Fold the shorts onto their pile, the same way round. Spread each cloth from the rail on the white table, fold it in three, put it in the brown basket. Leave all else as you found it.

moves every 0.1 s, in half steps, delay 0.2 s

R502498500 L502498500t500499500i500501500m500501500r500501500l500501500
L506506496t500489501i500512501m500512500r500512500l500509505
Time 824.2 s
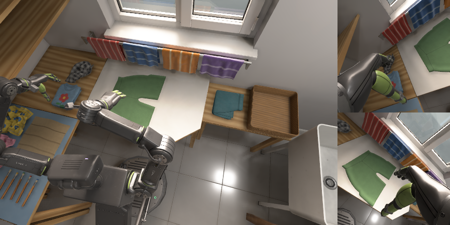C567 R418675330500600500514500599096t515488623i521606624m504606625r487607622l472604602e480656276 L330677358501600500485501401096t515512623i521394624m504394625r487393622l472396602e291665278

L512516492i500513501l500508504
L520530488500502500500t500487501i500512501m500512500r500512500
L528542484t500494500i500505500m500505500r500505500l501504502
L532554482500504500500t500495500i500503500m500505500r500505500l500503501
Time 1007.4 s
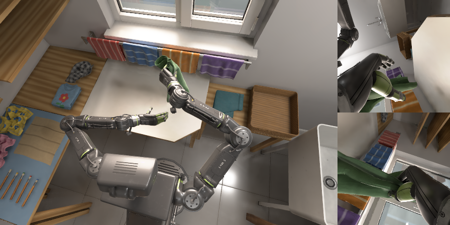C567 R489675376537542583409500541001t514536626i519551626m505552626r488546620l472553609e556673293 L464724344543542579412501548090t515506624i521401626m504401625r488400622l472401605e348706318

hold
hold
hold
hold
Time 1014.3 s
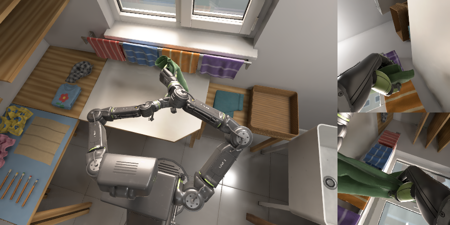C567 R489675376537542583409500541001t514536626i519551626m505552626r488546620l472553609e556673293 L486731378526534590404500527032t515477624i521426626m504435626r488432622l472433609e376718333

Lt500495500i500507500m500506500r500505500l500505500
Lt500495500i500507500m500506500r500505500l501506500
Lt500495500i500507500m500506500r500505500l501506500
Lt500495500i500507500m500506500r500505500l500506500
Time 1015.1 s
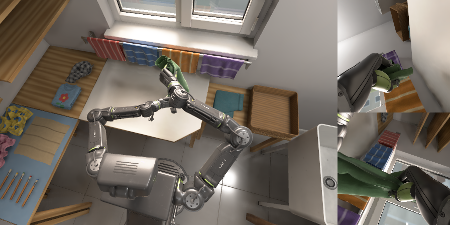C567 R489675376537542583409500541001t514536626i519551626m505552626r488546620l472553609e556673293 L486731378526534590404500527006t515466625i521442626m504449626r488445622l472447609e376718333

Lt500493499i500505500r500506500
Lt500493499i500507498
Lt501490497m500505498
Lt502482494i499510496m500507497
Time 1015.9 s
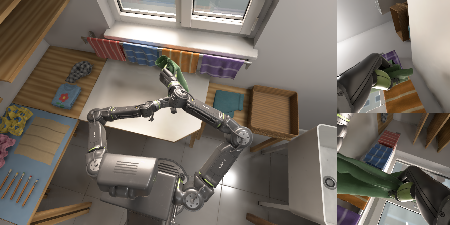C567 R489675376537542583409500541001t514536626i519551626m505552626r488546620l472553609e556673293 L486731378526534590404500527000t515464625i521447626m504451627r488453622l472451609e376718333

hold
hold
hold
R502496500498502504500 L494496497500502504500
R504496504497506508500 L488496495501506506500
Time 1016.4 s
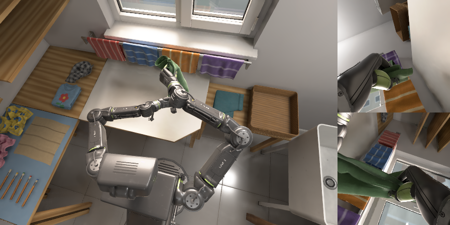C567 R489675376537542583409500541001t514536626i519551626m505552626r488546620l472553609e556673293 L486731378526534590404500527000t515464625i521447626m504450627r488453622l472451609e376718333

R509498505495510512500 L483496493499510508500
R511498507495512514500 L479494492499512512500
R511498511495514516500 L473492492499514514500
R511498511494516519500 L471492493497516516500
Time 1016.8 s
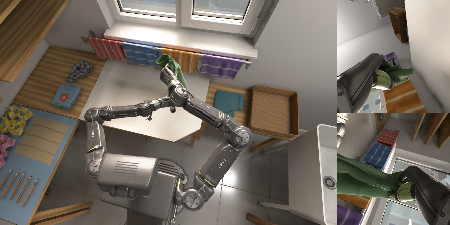C567 R491675377538547579411495546001t514536626i519551626m505552626r488546620l472553609e556673294 L483731377529536589406495532000t515464625i521447626m504450627r488453622l472451609e372711333

R513500509492516521500 L471492493497516516500
R513502509494516521500e496500502 L471490495497516516500
R513502509494516519500 L472490497497516516500
R515500507494516519500 L474488498497516516500
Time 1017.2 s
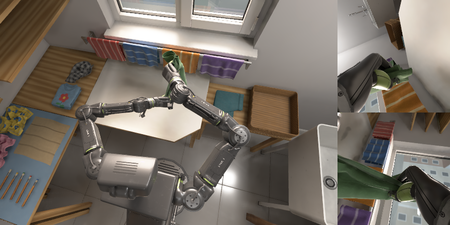C567 R493676380540557572419485556001t514536626i519551626m505552626r488546620l472553609e555674295 L477729375535541585411485544000t515463625i521447626m504450627r488453622l472451609e366698331

R514502505494516521500 L472488500498514518500t502475490
R514502503494514521500 L474488502498514518500e493456491
R514504503492514521500 L476486502500514518500e495470492
R514506503492516523500 L474484500500514518500
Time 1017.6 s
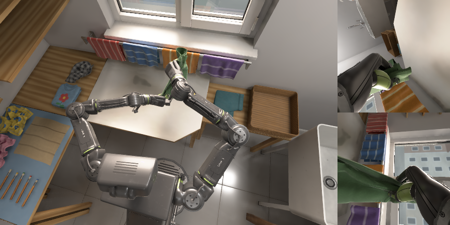C567 R496677382539566564429477567001t514536626i519551626m505552626r488546620l472553609e554675295 L471727375538546580420474554000t515463625i521447626m504450627r488453622l472451609e364686329

R512506503494514523500 L474484500500514520500
R514506503494514521500 L474482502500514520500
R516510501494514521500 L476482502500514520500
R514510501494514521500 L478480502500514518500
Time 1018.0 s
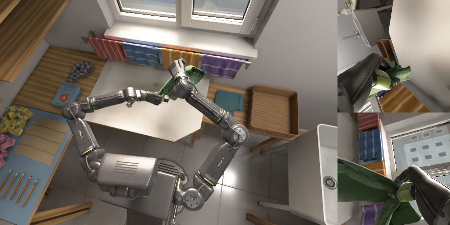C567 R499679383533576556442470575000t514536626i519551626m505552626r488546620l472553609e554677296 L466724376540552575430464562000t515463625i521447626m504450627r488453622l472451609e362683328

R512510499494514521500 L478480502500514518500
R510510499492514523500 L478480502500512520500
R510512497492514523500 L478480504502512520500
R510512497494514523500 L480478506502512522500
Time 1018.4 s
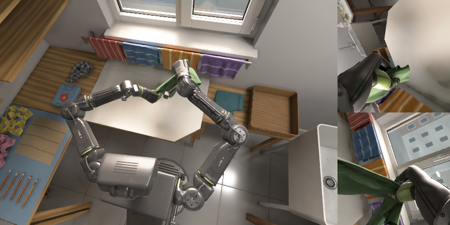C567 R501683383526583549455465583000t513536626i519551626m505552626r488546620l472553609e555679296 L460721377540558571443455569000t516463625i521447626m505450627r488453622l472451609e363681328

R508512495494512523500 L482478506502510522500
R507512493494512523500 L483478508502510522500e520472502
R507512493494512523500 L483476510502510522500
R507514491492512523500 L483476512504510522500
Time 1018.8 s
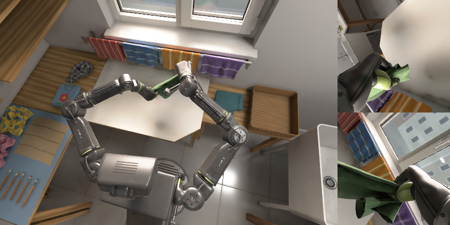C567 R503686383515589542471463588000t513536626i519551626m505552626r488546620l472553609e556682296 L456717378536564568457446573000t516463625i521447626m505450627r488453622l472451609e367676328

R507516491492512523500 L485478511502510522500
R505514491494512523500e511510493 L487478513502510522500
R503514492494512523500 L489478513502510522500
R503514492494512523500 L489478511504508522500
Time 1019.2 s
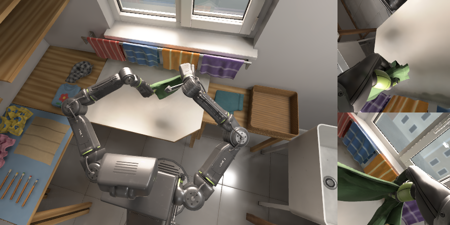C567 R504690381503593536486464592000t513536626i519551626m505552626r488546620l472553609e559685295 L452712381531568566473440575000t516463625i521447626m505450627r488453622l472451609e372671329

R503514490492512523500 L491476511504508522500
R501514488492510523500 L491478513504508524500
R499514488494510525500 L493478513504506524500
R497514488494510525500 L493478513504506524500
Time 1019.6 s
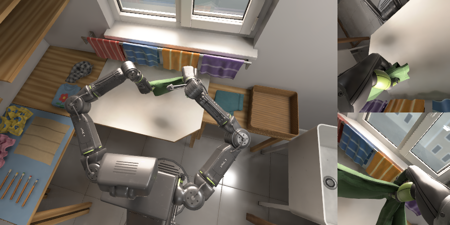C567 R504694379490594532500468595000t513536626i519551626m505552626r488546620l472553609e561689294 L450708384524572566489435575000t516463625i521447626m505450627r488453622l472451609e380667330

R497512486494510523500 L493480515504508524500
R495514486492510523500 L495480516506508524500
R495514486494510523500 L497480514506506522500
R495512486496508520500 L497482512504504518500
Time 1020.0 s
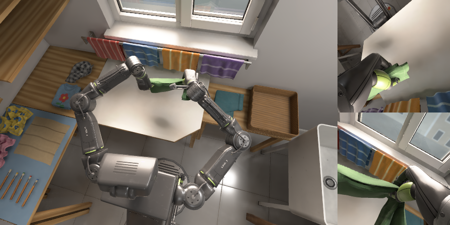C567 R503697377475592529513473595000t513536626i519551626m505552626r488546620l472553609e563693293 L448704388515573567505432573000t516463625i521446626m505450627r488453622l472451609e388664331

R495508488495506514500 L497486510503504514500e532486497
R495504492497504510500 L499488506503502512500
hold
R500498496 L498496498500500502500
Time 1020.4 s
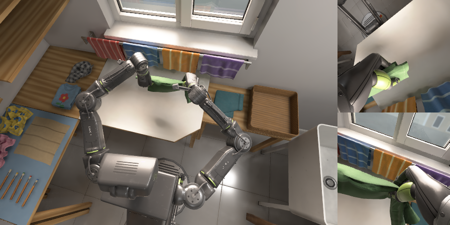C567 R501700375464589527522479595000t513536626i519550625m505552626r488546620l472553609e564697292 L447701391508573568517432571000t516463625i521446626m505450627r488453622l472451609e395661330

hold
R498498498
hold
hold
